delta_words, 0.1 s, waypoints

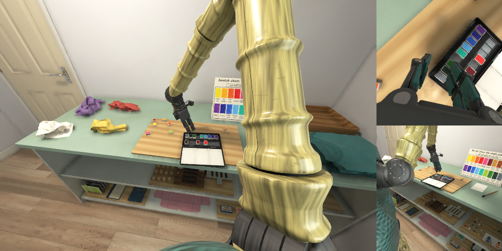R 4 493 670, 32 94 12, 36 0 -93, 46. Base. Head -40 36. Camera 572, 0 59 81, 100 0 0

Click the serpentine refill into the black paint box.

R left 72 down 5 away 20 ccw 16 B500500500 E501500
